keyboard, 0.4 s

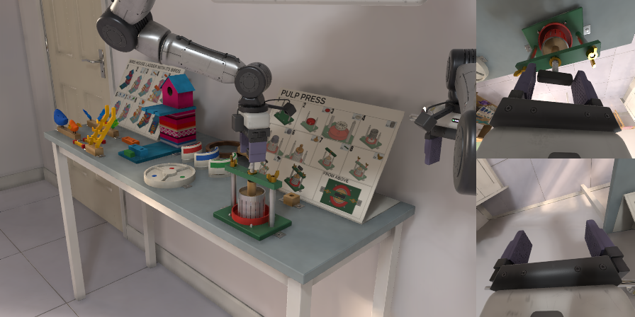R 411 301 797, 3 100 -2, -61 4 79, 94. L 35 362 1035, 0 100 0, 27 0 -96, 63. Base. Camera 549, 0 34 94, 100 0 0

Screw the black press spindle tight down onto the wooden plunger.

L> q11 z4
